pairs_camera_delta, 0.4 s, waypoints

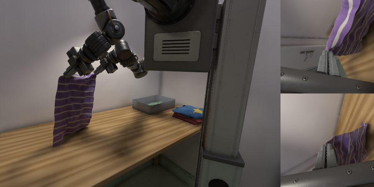R -249 -121 788, -78 49 40, 52 85 -2, 2. L -320 -84 607, -77 49 40, 52 85 -3, 2. Base. Camera 391, 2 -98 -21

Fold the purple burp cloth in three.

R: position x=+0 y=-38 z=-8 rotation rx=+0.0 ry=+0.0 rz=+0.1 grip=-2 | L: position x=+0 y=-37 z=-8 rotation rx=+0.0 ry=+0.1 rz=+0.0 grip=-2 | base forward=+0 left=+0 turn_left=+0.0
